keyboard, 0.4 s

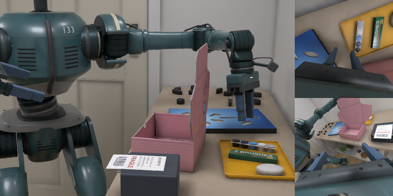R -257 195 921, 76 38 52, 47 23 -85, 110. L 279 333 1159, 10 99 -13, -63 -4 -78, 41. Base. Camera 411, 0 24 97, 100 0 0

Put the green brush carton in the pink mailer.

L> a6 r2 s86 i2 q8 j1
